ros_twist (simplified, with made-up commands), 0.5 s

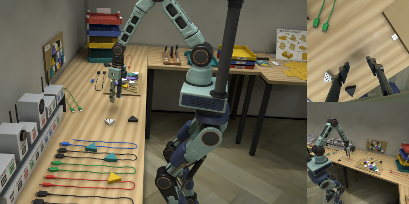R 475 2 80, 6 -1 -100, -15 -99 0, 64. Base. Camera -25 1461 788, 17 -89 -43, -97 -22 7

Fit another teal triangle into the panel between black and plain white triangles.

twist: {linear: {x: -0.020, y: 0.237, z: 0.000}, angular: {x: 0.01, y: 0.04, z: 0.13}}
gripper: {position: 0.064}
cmd_vel: {linear: {x: 0.000, y: 0.000}, angular: {z: 0.000}}
